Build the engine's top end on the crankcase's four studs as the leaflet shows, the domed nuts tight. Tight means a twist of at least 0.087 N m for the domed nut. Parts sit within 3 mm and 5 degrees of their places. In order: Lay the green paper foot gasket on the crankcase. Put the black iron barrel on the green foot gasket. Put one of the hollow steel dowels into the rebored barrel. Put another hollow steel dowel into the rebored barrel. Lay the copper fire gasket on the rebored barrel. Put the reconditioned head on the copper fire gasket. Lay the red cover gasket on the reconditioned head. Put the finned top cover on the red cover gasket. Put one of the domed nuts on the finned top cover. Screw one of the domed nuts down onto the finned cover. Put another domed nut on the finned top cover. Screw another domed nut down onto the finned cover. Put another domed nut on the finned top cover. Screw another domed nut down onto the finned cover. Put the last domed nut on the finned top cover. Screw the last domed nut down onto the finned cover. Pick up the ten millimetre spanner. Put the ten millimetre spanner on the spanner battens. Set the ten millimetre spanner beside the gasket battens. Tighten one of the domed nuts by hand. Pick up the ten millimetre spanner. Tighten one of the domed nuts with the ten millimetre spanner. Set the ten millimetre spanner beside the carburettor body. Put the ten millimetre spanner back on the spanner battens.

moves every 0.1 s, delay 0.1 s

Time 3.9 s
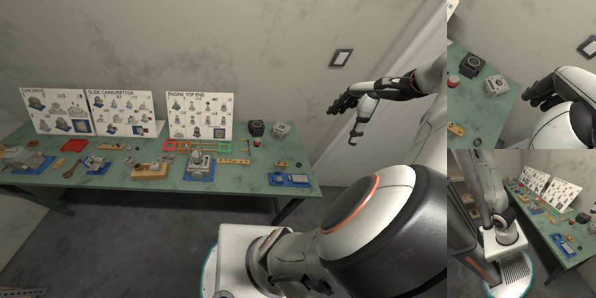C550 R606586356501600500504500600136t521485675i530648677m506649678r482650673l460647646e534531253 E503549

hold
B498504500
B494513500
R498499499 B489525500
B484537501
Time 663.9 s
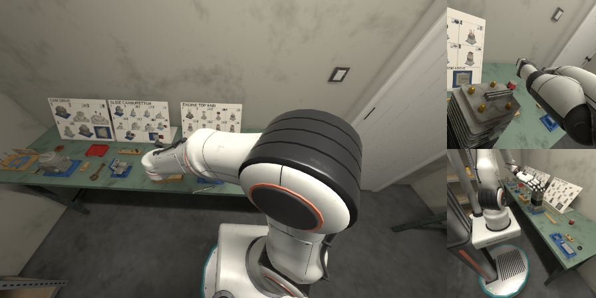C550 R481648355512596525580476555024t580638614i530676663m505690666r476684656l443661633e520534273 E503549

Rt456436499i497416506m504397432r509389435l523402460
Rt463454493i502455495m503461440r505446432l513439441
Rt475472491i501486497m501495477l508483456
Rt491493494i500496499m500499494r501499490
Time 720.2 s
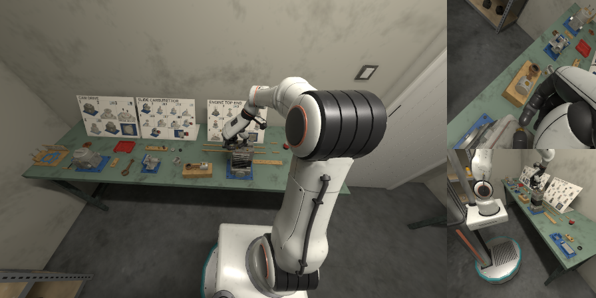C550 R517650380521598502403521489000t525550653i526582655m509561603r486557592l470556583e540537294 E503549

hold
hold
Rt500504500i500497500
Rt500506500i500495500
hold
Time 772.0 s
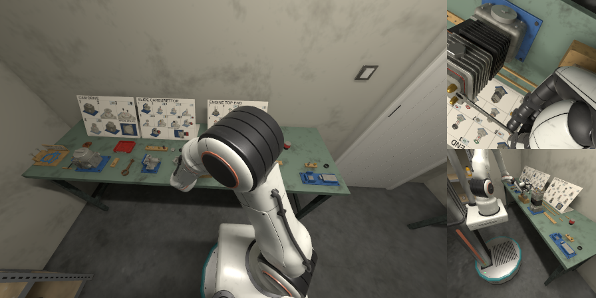C550 R485650386525484596510599514000t522554678i534575679m509575679r486560584l470558576e507542287 E503549

R501502499
Rt499508498m500496498
hold
hold
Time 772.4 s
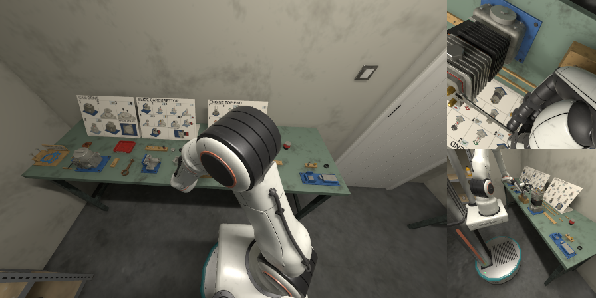C550 R486651386525484596510599514000t522554678i534575679m509575679r486560584l470558576e506542287 E503549

hold
R502499500
R503499499
R504499499
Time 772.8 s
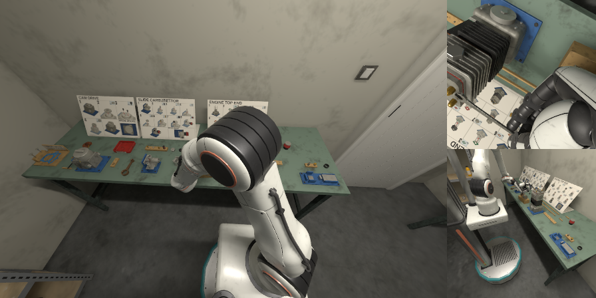C550 R486651386525484596510599514000t522554678i534575679m509575679r486560584l470558576e506542287 E503549

R503499499
R503499499
R503499498
hold
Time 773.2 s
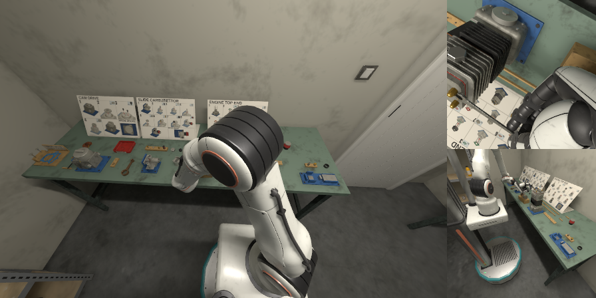C550 R487651386525484596510599514000t522554678i534575679m509575679r486560584l470558576e507542287 E503549

hold
R501499500500501500500
hold
hold
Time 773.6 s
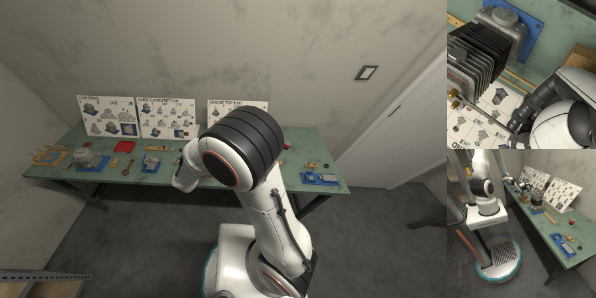C550 R487651386525484595510599514000t522554678i534575679m509575679r486560584l470558576e507542287 E503549

R500498500
hold
R499498499
R499498498
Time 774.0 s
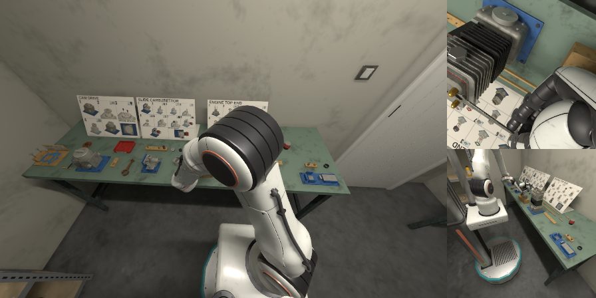C550 R487650386525484595510599514000t522554678i534575679m509575679r486560584l470558576e507542287 E503549

R499498497
hold
R502499498
R503500498
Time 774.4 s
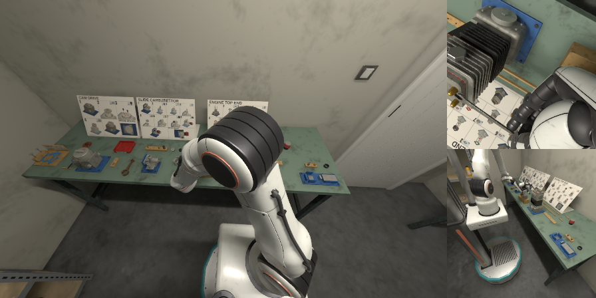C550 R486650385525484595510599514000t522554678i534575679m509575679r486560584l470558576e507542286 E503549

R504500498
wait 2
R502499499
Ri499495498
hold
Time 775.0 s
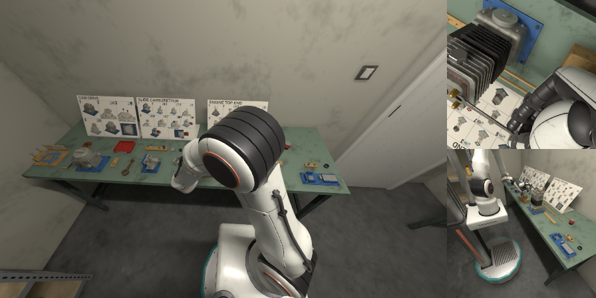C550 R487650385525484595510599514000t521554678i534575679m509575679r486560584l470558576e507542286 E503549

hold
R499499500
R497499500t500509497m500495498r500500499
Rl500500499
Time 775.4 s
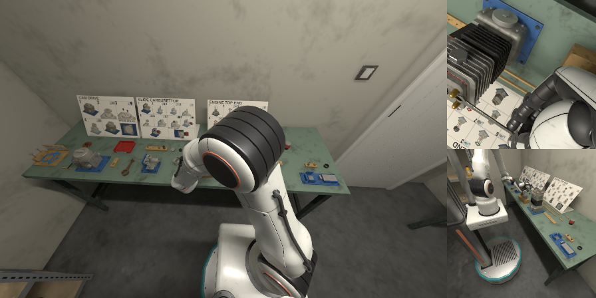C550 R487650385525484595510599514000t521554678i535575678m509575679r486560584l470558576e507542286 E503549

Rr500500498
Rt500509497l500501499
R500500498l500501499
hold
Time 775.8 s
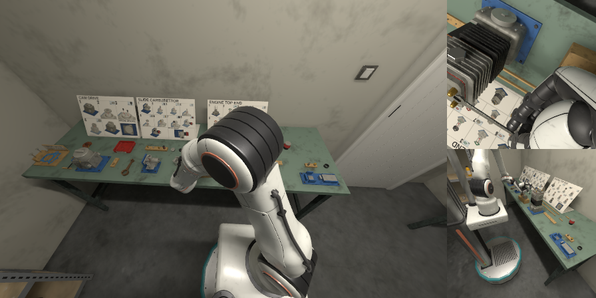C550 R486650385525484595510599514000t521554677i535575678m510575679r486560582l469558575e507542286 E503549

hold
hold
R502500501
hold
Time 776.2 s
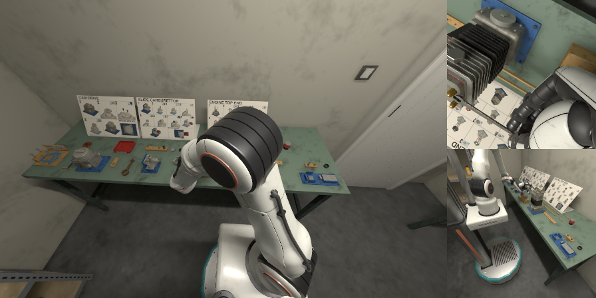C550 R486650385525484595510599514000t521554677i535575678m510575679r486560582l469559574e506542286 E503549

R503501502
R503501501
hold
R502500500t501510497i498496499m499494497r499501499l501500499
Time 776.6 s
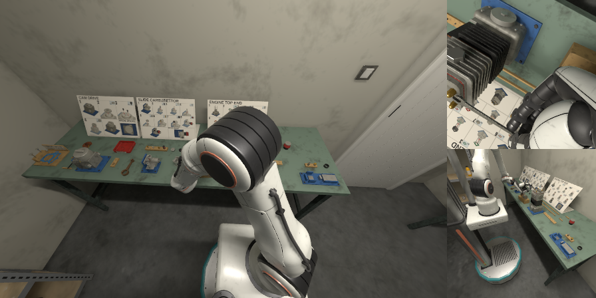C550 R486651386525484595510599514000t521554677i534574678m510575680r486560582l469559574e506542287 E503549

hold
Rr500501498
hold
R500499499
R499499500
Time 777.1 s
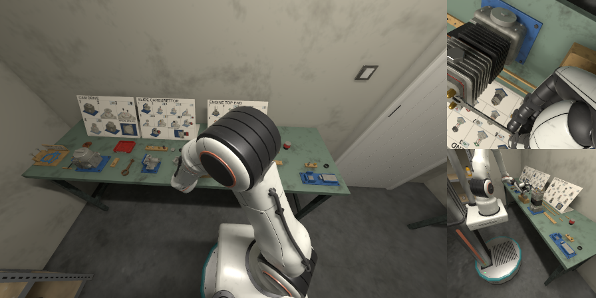C550 R486651386526484595510599514000t521554677i533574678m509575679r486561581l469559573e506542287 E503549

hold
hold
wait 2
R502500498
R503500498
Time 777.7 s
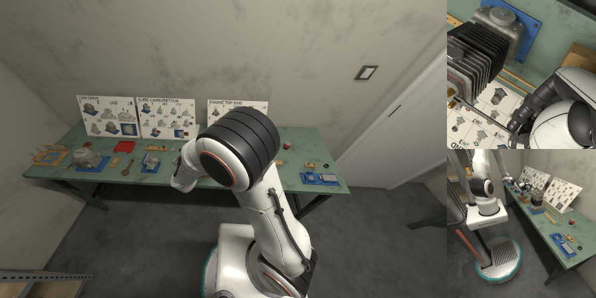C550 R486651386525484595510599514000t521554677i534574679m509575679r486561580l469559573e506543287 E503549

R503499498
R503499499
hold
R503499499
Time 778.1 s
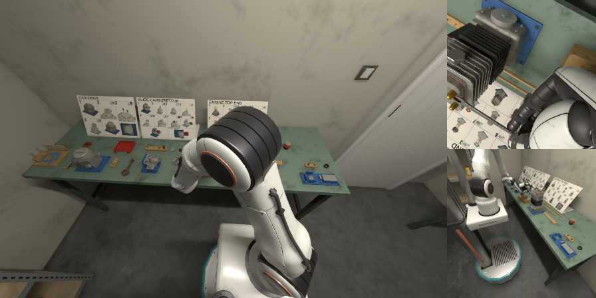C550 R487651385525484595510599514000t521554677i534574679m509575679r486561580l469559573e506542287 E503549

R503499498
R503499498
R503500498
hold
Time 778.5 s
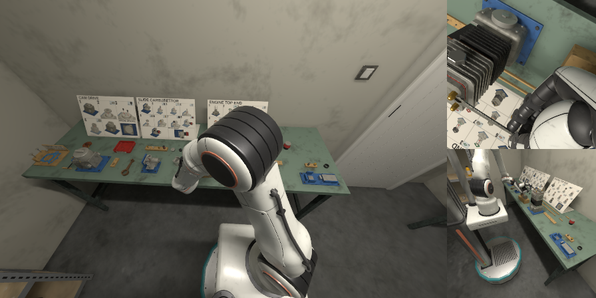C550 R487651385525484595510599514000t521554677i533574679m509575679r486561580l469559573e507542287 E503549

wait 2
R501499499
R499499500
R498499499
hold
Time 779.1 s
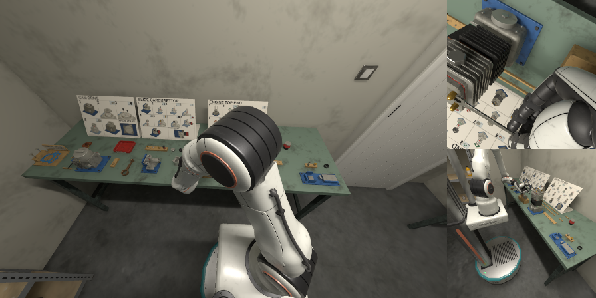C550 R487651385525484595510599514000t521554677i533574679m509575679r486561580l469559573e506542287 E503549

hold
R501499499
R502499499
R502499498
R503499498
R503499498
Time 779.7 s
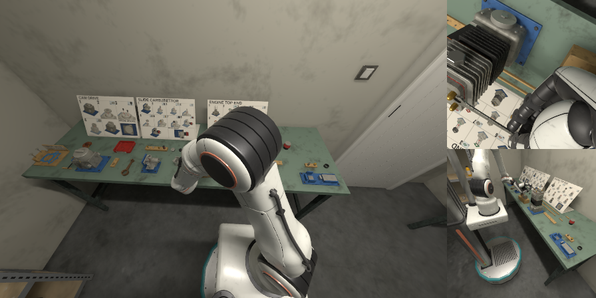C550 R487651385525484595510599514000t521554677i533574679m509575679r486561580l469559573e506542286 E503549

R503500499
R504500498
hold
hold
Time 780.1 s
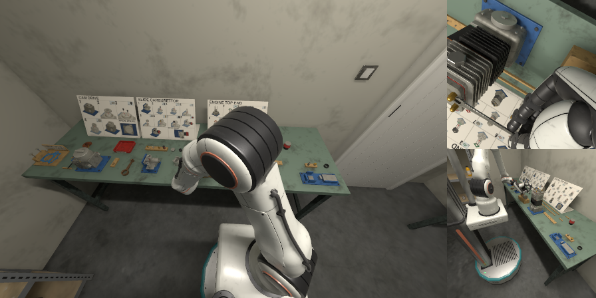C550 R487651384525484595510599514000t521554677i533574679m509575679r486561580l469559573e507542286 E503549

R503499499
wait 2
R501499500
R500499501
R498499501
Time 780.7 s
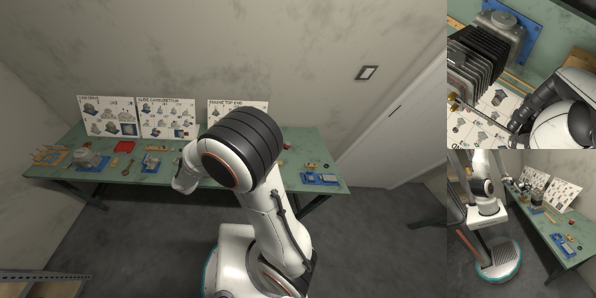C550 R487651384525484595510599514000t521554677i533575679m509575679r486561580l469559573e507542286 E503549

R497499502
R498499501
R500499500
hold
